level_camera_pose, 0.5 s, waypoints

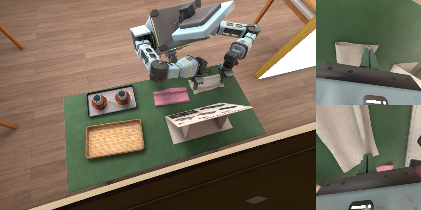R 319 973 578, 8 96 -28, 24 -29 -93, 2. L 535 974 636, 7 96 -29, 23 -30 -93, 2. Base. Camera 999, 4 91 40, 100 -4 0
R580743394508596472524471407002 L634743409507596471523470407002 B500500500

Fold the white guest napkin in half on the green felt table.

R580743394508596471524470408039 L634743409507595471523470407039
